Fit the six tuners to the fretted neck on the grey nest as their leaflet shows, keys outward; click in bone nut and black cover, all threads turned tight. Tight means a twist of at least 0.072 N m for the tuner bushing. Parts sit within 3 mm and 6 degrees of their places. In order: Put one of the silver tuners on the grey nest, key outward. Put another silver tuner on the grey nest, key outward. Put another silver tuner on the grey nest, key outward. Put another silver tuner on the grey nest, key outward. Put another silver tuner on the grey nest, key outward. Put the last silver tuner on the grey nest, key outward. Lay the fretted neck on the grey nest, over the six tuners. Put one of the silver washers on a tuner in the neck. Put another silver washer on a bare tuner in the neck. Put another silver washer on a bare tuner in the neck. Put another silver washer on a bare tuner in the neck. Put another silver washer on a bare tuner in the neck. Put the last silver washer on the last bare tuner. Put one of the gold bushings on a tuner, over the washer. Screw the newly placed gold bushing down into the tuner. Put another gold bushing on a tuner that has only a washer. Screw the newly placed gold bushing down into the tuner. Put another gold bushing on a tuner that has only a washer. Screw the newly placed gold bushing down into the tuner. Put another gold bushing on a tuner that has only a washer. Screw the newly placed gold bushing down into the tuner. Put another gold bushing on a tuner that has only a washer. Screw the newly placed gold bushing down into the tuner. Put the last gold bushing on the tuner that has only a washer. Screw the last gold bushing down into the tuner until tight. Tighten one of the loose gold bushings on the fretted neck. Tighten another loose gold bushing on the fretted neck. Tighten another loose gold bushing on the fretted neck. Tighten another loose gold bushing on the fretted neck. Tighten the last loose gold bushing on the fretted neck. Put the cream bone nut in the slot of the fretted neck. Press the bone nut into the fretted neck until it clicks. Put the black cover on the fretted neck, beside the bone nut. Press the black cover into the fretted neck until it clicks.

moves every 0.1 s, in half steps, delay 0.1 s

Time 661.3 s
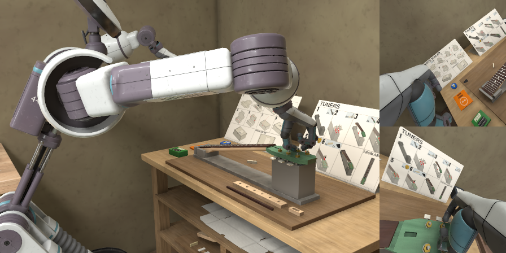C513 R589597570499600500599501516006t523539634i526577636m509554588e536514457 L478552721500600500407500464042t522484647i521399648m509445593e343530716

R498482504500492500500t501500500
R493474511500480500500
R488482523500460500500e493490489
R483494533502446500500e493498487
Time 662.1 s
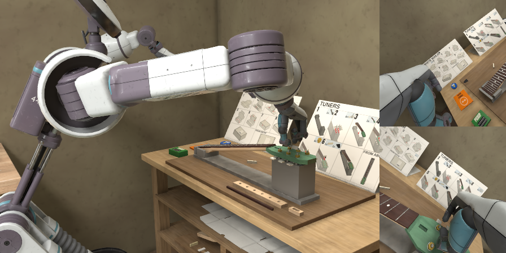C513 R585593579500600500579500561006t524539633i526578636m509554593e535513454 L478553721500600500407500464042t522484647i521399648m509445593e342529716

R500518502
Rt500502500i500497500
R500502500500502500500t500505500i501494500
R498500500500504500500
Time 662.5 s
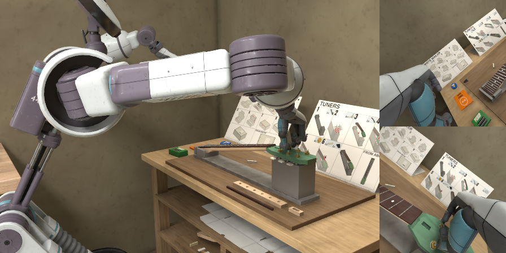C513 R585597579499600500577500563004t524540633i526576636m509554593e535515454 L478552721500600500407500464042t522484647i521399648m509445593e342529716

Rt500504500i501494500
R500500500500504500500t501498500i501494500
Ri501494499
R500500500500504500500t501504498i501496497m500500499
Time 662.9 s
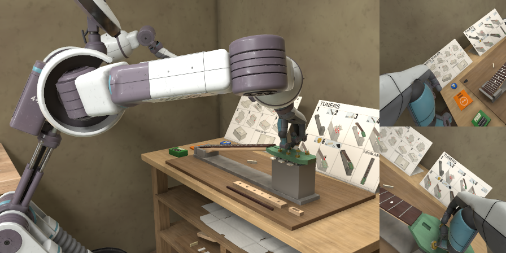C513 R585596579499600500579500561000t524542634i527570637m509554593e535515454 L478552721500600500407500464042t522484647i521399648m509445593e342529716

Rt501511495i502491494m500500496
R498500500500506500500t502517492i503486491
R498500500500518500500i503485490m500500496
R498500498500530498500t502517492i503484490m500500496
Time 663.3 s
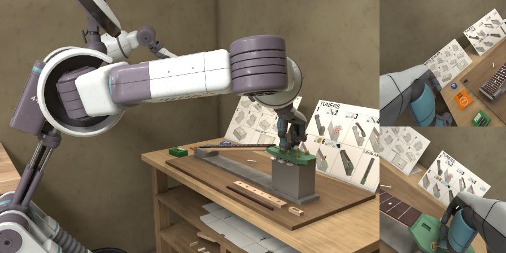C513 R585597579499600501582500558000t524543634i527570636m509554589e535515455 L478552721500600500407500464042t522484647i521399648m509445593e342529716

R498500498500534498500m500500496e507494517
R498500498500534500500m500500496
R498500498498536500500t503517491i503483489m500500496
R498502500498538500500
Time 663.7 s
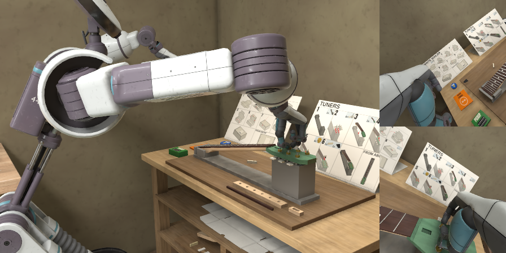C513 R584596579499600501593501536000t524543634i528570637m509554584e537515458 L478553721500600500407500464042t522484647i521399648m509445593e343529716

R498502500498538500500m500500496e513494533
R498500502500538500500
R498500502498540498500
R498500502498540498500m500502499e514492543
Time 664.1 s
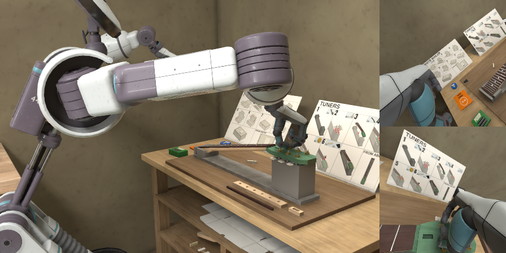C513 R584597579499600501600501509000t524543634i529570637m509554580e539514464 L478552721500600500407500464042t522484647i521399648m509445593e343529716

R498500502498542500500
R498500502498538500500
R500500502498524500500
Rt502511494i501488493
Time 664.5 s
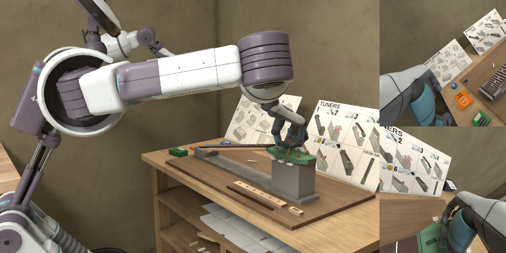C513 R584597579500600501598500481000t524543634i529570637m509556579e542513472 L478553721500600500407500464042t522484647i521399648m509445593e342529716

R500500502500504500500t501503499i500497499
R500500502500504500500t500499500i500501500
hold
R500500504500502500500t500498500i500502500
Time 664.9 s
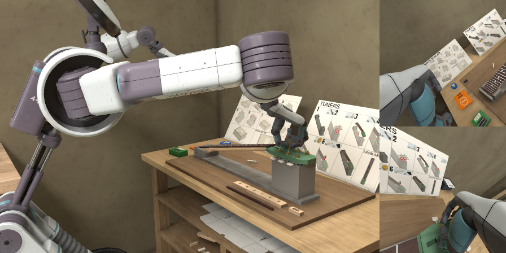C513 R584597579500600501597500478000t524543634i529570637m509556579e542514473 L478552721500600500407500464042t522484647i521399648m509445593e342529716

R500500502500504500500t500498500i499504500m500499503
Rt500495499i498506499m500498508
Rt500497499i498505499m500498509
Rt500499500i498503499m500500508
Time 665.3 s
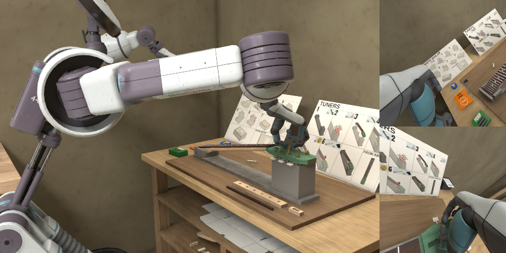C513 R584597579500600501597500476005t524539633i528575636m509554585e543514474 L478552721500600500407500464042t522484647i521399648m509445593e342529716

Rt500501500m500500506
hold
R500500500500490500500
R500500500500458502500e487498463
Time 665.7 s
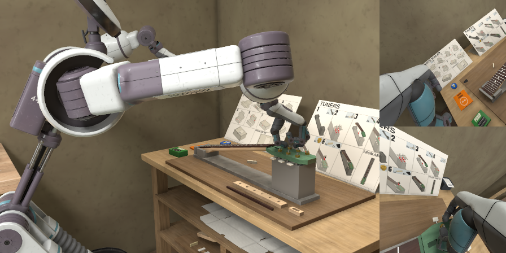C513 R584597579500600501597500477006t524540633i527577636m509554592e543514474 L478552721500600500407500464042t522484647i521399648m509445593e342529716

R502500498500430502500
R502500496502416500500e473506425
R502498498502414500500
R502498500504414500500e474506435 Le502500500
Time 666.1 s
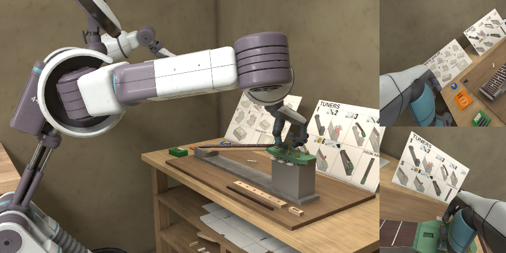C513 R584597579499600499596501527006t524540633i527577636m509554592e539514464 L478552721500600500407500464042t522484647i521399648m509445593e342529716

R504502502504416500500e476494452
R504502500504426500500
R504500500504436502500m500501501e490498481 Le500500500
R502500502504448502500
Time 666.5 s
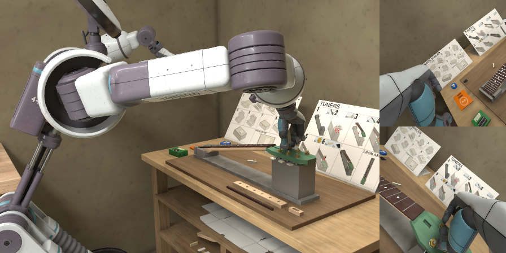C513 R584597579500600499567501575006t524540633i527577636m509554592e535513454 L478553721500600500407500464042t522484647i521399648m509445593e343529716

R502500502504472500500
Rt500503500i500497500
Rt500505500i500495500
R500500500500502500500i500495500
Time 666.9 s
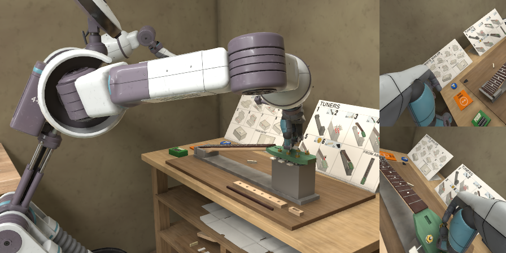C513 R585597580500600501552500585004t524541633i526576636m509555593e534514453 L478552721500600500407500464042t522484647i521399648m509445593e343529716

R500500500500504500500t500504500i501495500
R500500500500504500500t500498500i501495500
R500500500500504500500i501495500
Rt501504497i501496497m500500499
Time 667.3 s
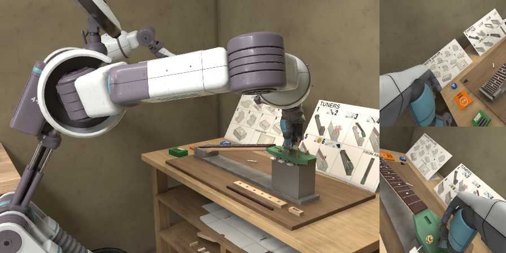C513 R585596580500600501554499584000t524543634i527570636m509555593e534514453 L478552721500600500407500464042t522484647i521399648m509445593e343529716

R498502498500504502500t501511495i501491494m500499496
R498502498500508502500t502517492i503486491
R498500498500520500500i503485491m500500496
R498502500498530500500t502516492i501484490m500500496e501488506
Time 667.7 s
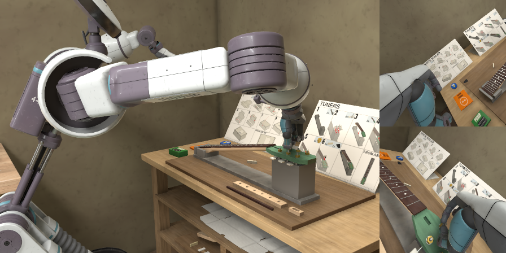C513 R585597579499600501559500581000t524544633i534569636m509554589e534514453 L478552721500600500407500464042t522484647i521399648m509445593e343529716

R498502500498534500500m500500496
R500500498498536498500m500500496
R502502496500536498500
R502502496500536500500t506517491m500500496e507492517
